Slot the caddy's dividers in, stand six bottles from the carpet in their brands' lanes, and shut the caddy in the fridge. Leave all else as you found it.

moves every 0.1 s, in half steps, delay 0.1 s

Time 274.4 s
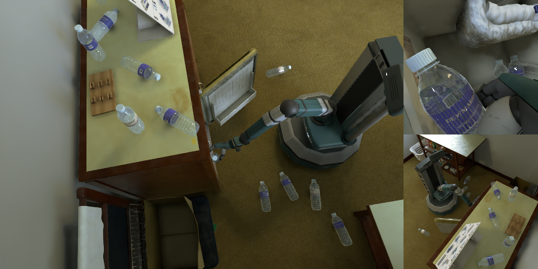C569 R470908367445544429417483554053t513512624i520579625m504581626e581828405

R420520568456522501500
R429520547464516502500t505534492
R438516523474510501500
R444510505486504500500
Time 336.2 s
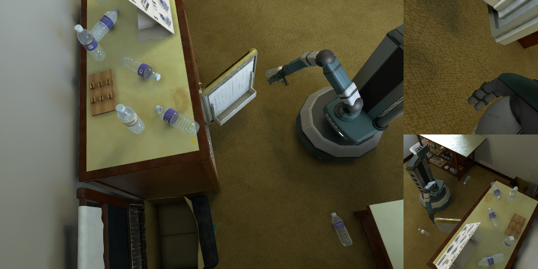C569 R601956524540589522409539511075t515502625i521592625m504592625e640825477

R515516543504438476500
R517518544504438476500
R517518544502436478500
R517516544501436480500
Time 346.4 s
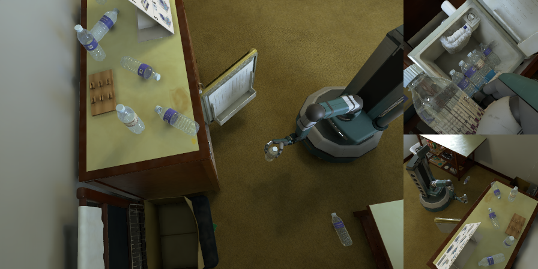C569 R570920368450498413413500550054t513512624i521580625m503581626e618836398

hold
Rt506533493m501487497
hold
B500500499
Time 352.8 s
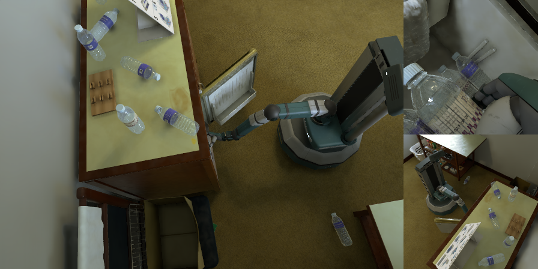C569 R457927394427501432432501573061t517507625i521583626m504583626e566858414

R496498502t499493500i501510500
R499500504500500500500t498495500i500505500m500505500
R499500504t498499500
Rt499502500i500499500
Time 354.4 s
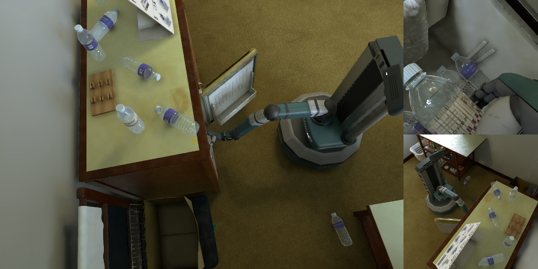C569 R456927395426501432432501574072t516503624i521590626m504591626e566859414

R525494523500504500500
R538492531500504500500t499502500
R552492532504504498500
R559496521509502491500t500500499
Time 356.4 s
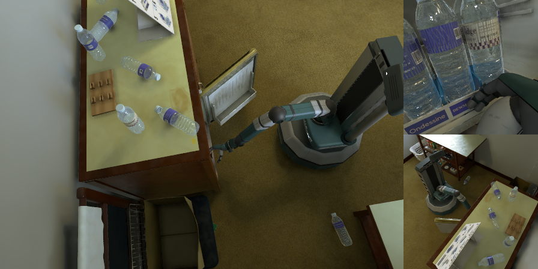C569 R469948372456560433418505557068t515503624i520583625m504590625e571849405

R452496490i503514499
R454496490i503515499
R456496489i503515499
R457496491i504516499m499500500
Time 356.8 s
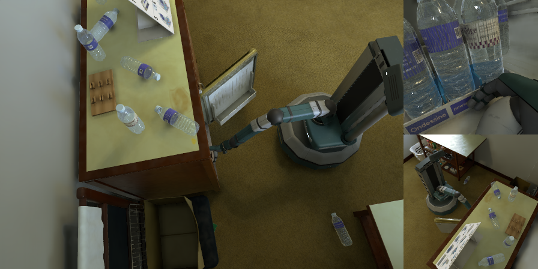C569 R460948370456560433418505557070t515503624i520586625m505591626e569855404

R459494493i504516498
R463494495i504516498m499499499
R471496496i504515498
R479496497
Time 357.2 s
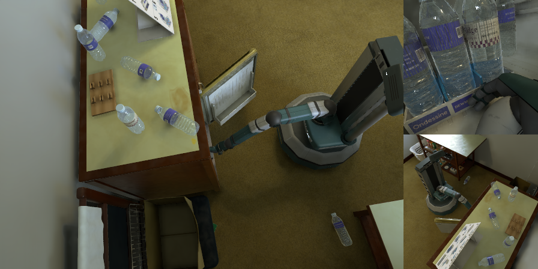C569 R454948369456560433418505557072t515503624i521591625m504590625e568861404

hold
R492494499
Ri503510498m500501501
hold
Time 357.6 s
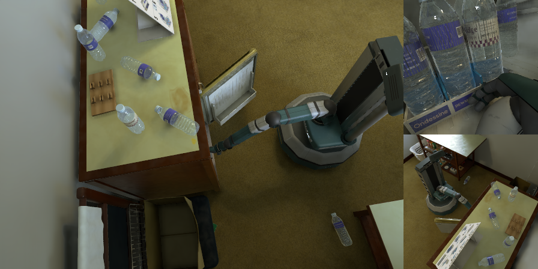C569 R453948369456560433418505558072t515503624i521592626m504590625e567862404

R498494498t500506500i502503499m500495500
R508494501500500502500i500497500m500495500
R523492503500500500500i500495500m500495500
R544486511t500505500i499494500m500495500
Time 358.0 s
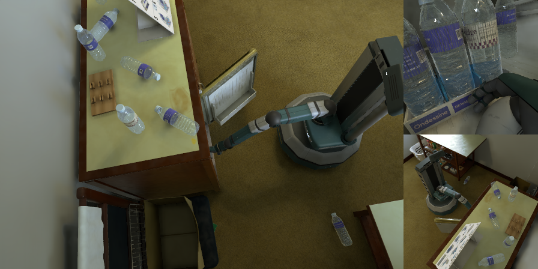C569 R455947370456560433418504558064t516508624i522590625m504585625e568859404

R554470515502500498500t500505500i500495500m500495500
R556448525505500495500i500495500m500495500
R549428534507500491500t500504500i500494500m500495500
R536406542509500489500t500504500i500495500m500495500
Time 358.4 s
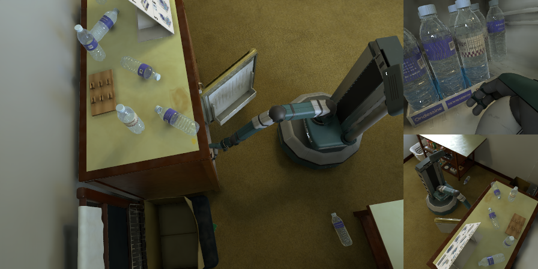C569 R466937376458563435419505558053t516513624i521583625m504579625e573841407

R524396547511500489500i500495500m500495500
R517390552510502487500t500504500i500495500m500495500
R513388553510502487500t499504500i500495500m500495500
R509388555510502487500i500495500m500495500
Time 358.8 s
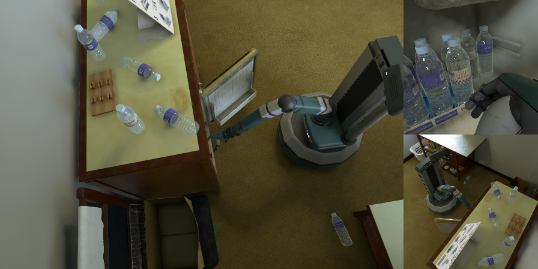C569 R471914387463571441420508560043t515517624i521577625m504573625e584822413

R507390556510502487500t500504500i500495500m500495500
R507386558508502487500t500504500i500495500m500495500
R509388557508502487500t500504500i500495500m500495500
R508390560508502487500t500504500i500495500m500495500
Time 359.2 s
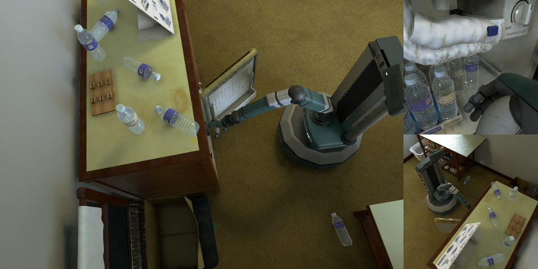C569 R473890399469578446422511562033t515522624i521571625m504567625e594811418

R506394560510500487500t500504500i500495500m500495500
R506394562510500487500t500504500i500495500m500495500
R508394563508500487500t500504500i500495500m500495500
R513398567508502485500t500504500i500495500m500495500
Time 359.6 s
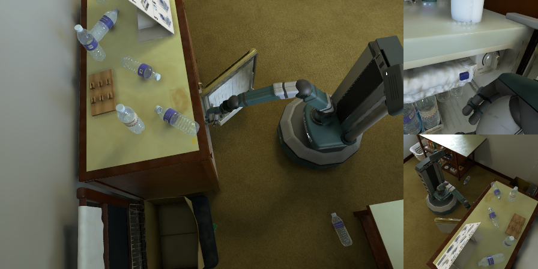C569 R475867412476584452424514563022t515526624i521565625m504561625e599807422

R515402569508500485500t500505500i500495500m500495500
R518408574508500485500t500505500i500495500m500495500
R521414582508500483500t500505500i500495500m500495500
R526426589508500485500t500505500i500495500m500495500
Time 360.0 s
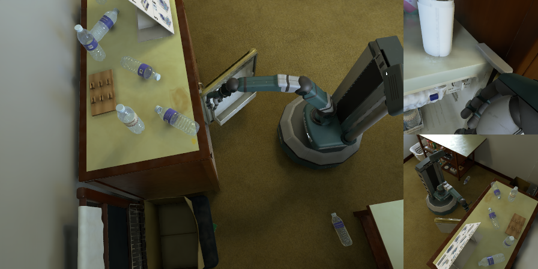C569 R479847429486589457426519564011t515531624i521559625m504555626e598808427

R529440597508500487500t500505500i500495500m500495500
R533454603508502487500t500505500i500495500
R536466608509502489500t500505500i500494500
R540478612509500491500t500505500
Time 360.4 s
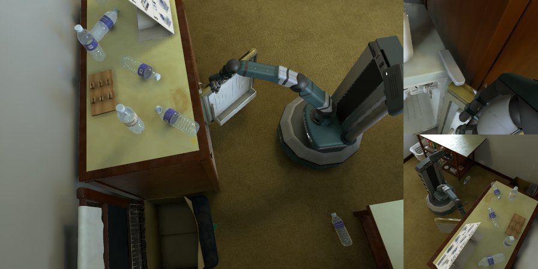C569 R486836451494593463429522566000t515537624i521553626m504550626e595811435

R545490613511498493500t500505500
R547498613511498495500t500502500
R551500612511498495500t501509497i499493497m500497498
R553504612512496496500t502517493i498488495m500495497
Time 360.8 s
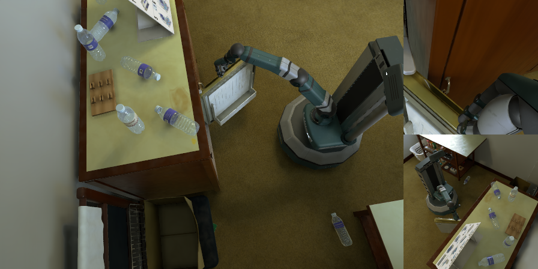C569 R496835475499596471429520567000t515541625i521551626m504550625e598810443

R554506610514496496500t502521491i498485493m500493496
R558508609516494498500t502513495i499490496m500497498
R560512607518492500500t501503498i501496498m501500500
R562514603520490499500t501500499i502498499m501501501
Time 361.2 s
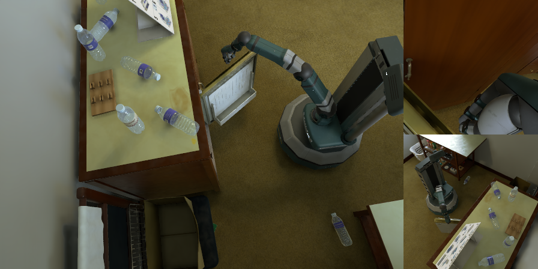C569 R508836498501598482426513566000t514542624i521551625m504548624e605807448

R561522595520490497500
R550534578513490492500
R536546558507492489500
R519558538498494486500
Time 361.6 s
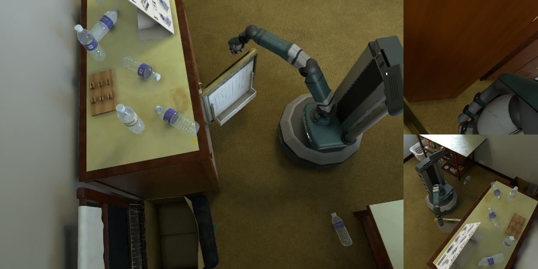C569 R519844515507599492422510562000t515541623i522551625m504549625e610806452

R508558519492496483500
R503548508490500485500
R502530502493500491500
R500514502
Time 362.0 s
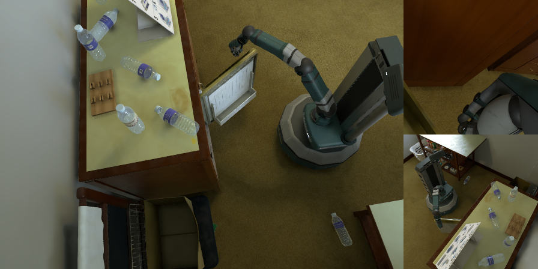C569 R520854517517598487423522560000t515541623i522551625m504549625e605811457

hold
hold
hold
R503500492
R506500485
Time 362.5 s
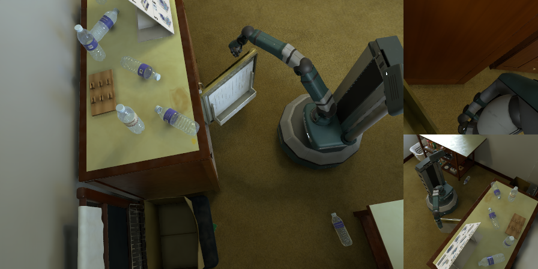C569 R520854518518598487423522559000t515541623i522551625m504549625e606811456

R509498475500498500500
R512498464500496500500
R516498452500494500500
R519500443500492498500t501502500
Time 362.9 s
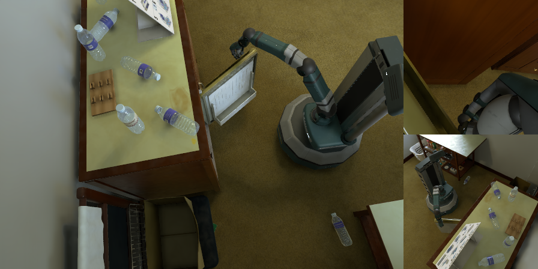C569 R523854511518598487421522558000t515541623i522551625m504549625e610805451

R521498431500492498500
R522498419500490500500
R522498406500488500500
R521500398500486500500
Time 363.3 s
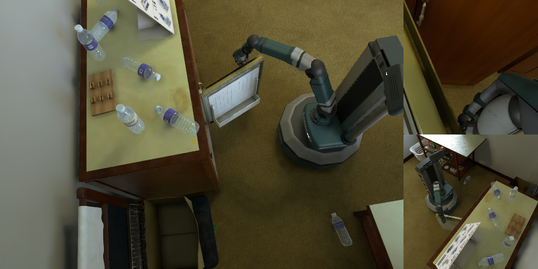C569 R527854495519598488417522552000t515541624i522551625m504549625e620797441

R517500393501484504500i499497499
R512498392503482506500
R510498390503480508500
R506498388505478511500
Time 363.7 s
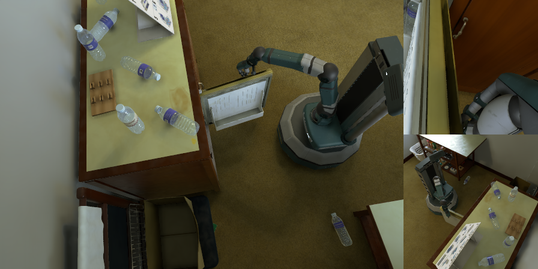C569 R531854473517598492411518541000t515541624i522551625m504549625e632792430

R502498389506478513500
R498500389504476516500
R494500388504476516500
R490500386502476516500
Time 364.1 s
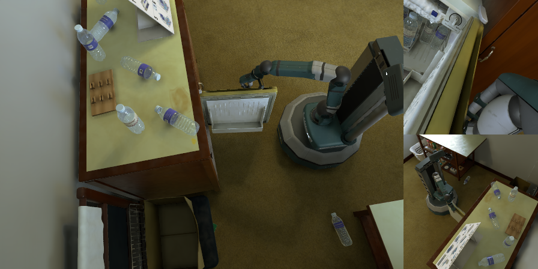C569 R532854450507600499403507525000t515541624i521551625m504549625e643790424

R486500387502476516500t502512496i499491497m500497498
R484500387500476516500t503523490i498484493m500493496
R478498388500476516500t504530485i497479489m501491494
R472500391500476516500
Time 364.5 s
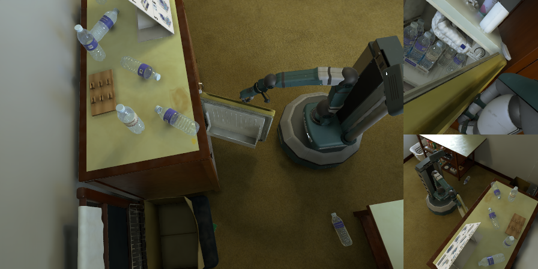C569 R528854427495600501400495507000t514544623i521550625m504548624e647790423

R468502393498476516500m500492495
R466500393498478516500
R461500396498480514500t502520490i498485493m498494497
R455500399496480515500t502511495i499491496m500497499
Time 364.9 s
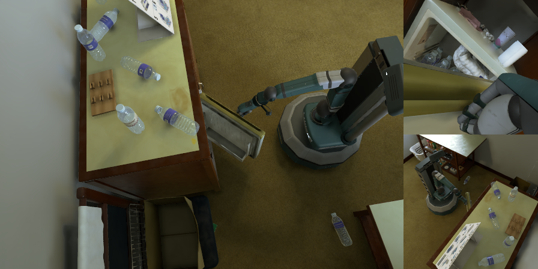C569 R521854405483599499402483489000t513546622i522549625m503548624e643790422

R451502401496482515500t502502498i501496498m501500500
R447500404496484515500t502497500i503499500m500502501
R442500407496486513500t500496500m500502501
R440502413497486510500
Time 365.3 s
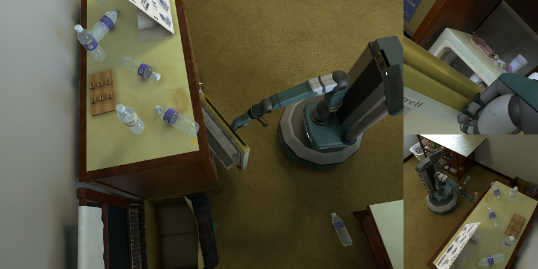C569 R510854385474596494406473477000t514543622i523551626m504549625e632792418

R440502421497488508500i500499500
R441500431497492506500
R447500446497494504500
R452500458498496502500t501506498i499496498m500498499
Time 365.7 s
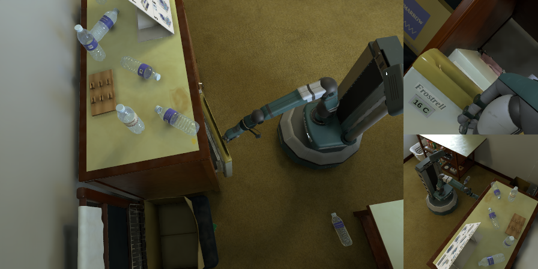C569 R497854369470595490410468471000t514541622i522551626m503550625e619796412

R458500469t503517493i498488494m500494497
R461500477t503520491i498486493m501493496
R466500484t502511496i499492497m501496498
R470500490500500502500t501501500i498500500m501500500
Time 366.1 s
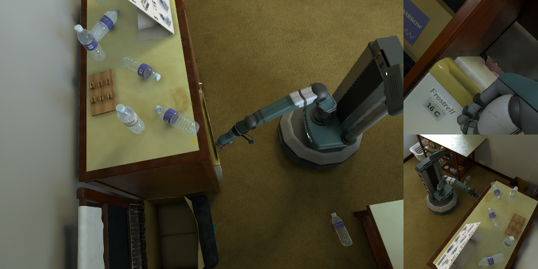C569 R488854363470595489410468469000t514548620i525545623m503549625e610801409

R475500493t500493502i498506502m500501500
R479500495
R483502496t500495501i500502501
R485502496m499505502
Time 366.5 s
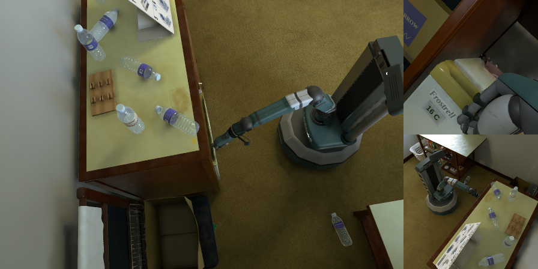C569 R484854361469594489411467469000t515543622i523551625m504544623e607803408

hold
Rm498510505
hold
hold
R513500504t498495501i500503501m497516506
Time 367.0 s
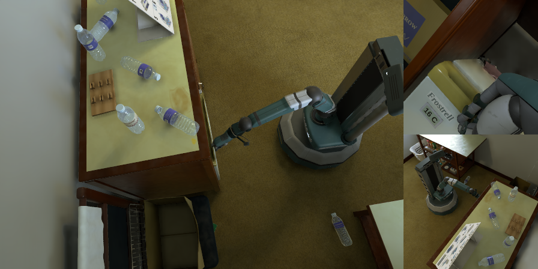C569 R483854361468594489411467469000t516541622i523551626m505540621e607803408

R536496512t498477504i502522504m497536510
R567494520500500500500t498455503i501541502m496553506
R592492528500500500500t500451499i501545498m499547500
R603490535i499532496m502530496
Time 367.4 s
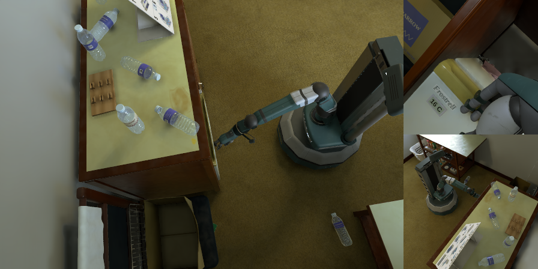C569 R496852366467594489411466470070t514503626i524586629m500591630e620796412

R599492534i498520495m503516496
R576494526m502508497
R551496518i498507497
R523498509t501500500m501501499
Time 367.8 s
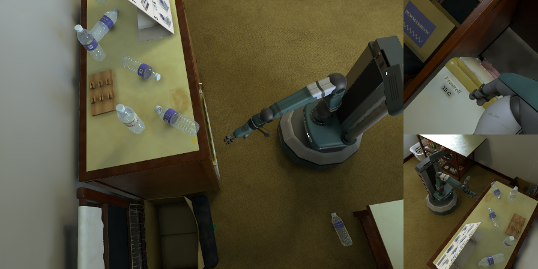C569 R513851372468594489411466470096t514487623i522603625m503607626e635791418

R507500505
hold
hold
Rt500501501
hold
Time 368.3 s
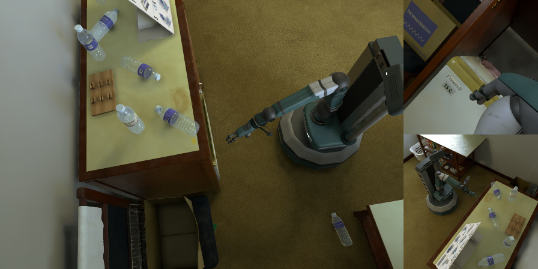C569 R514851372468594489411467470096t515487623i521602625m504607625e636791418

hold
hold
hold
hold
hold
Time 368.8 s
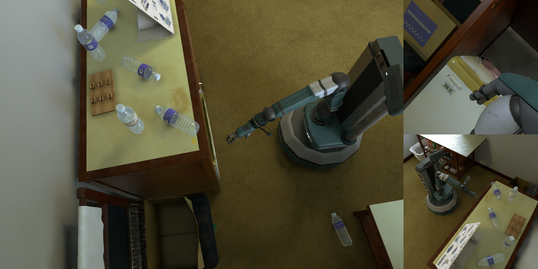C569 R514851372468594489411467470096t515488623i521602625m504607625e636791418

hold
hold
hold
hold
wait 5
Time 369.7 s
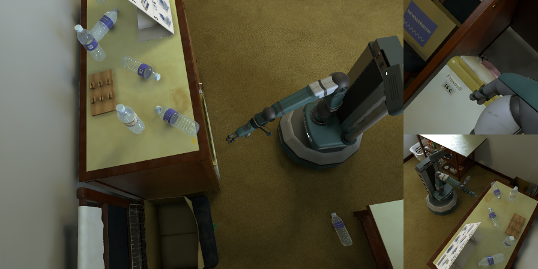C569 R514851372468594489411467470096t515488623i521602625m504607625e636791418

done
